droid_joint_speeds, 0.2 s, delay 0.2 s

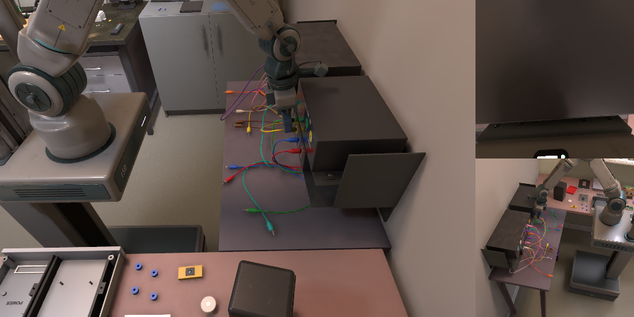R joints 4 35 16 108 -21 31 -155, 577 71 948, 15 0 -99, 2 -100 0, 26. Torso joints 580. Base. Camera 477 -540 1427, -4 71 -70, 100 1 -4

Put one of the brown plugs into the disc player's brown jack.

[-0.37, -0.49, -0.15, 0.17, 0.42, 0.40, 1.25, 0.74, 0.000, -0.002, 0.000, 0.00]
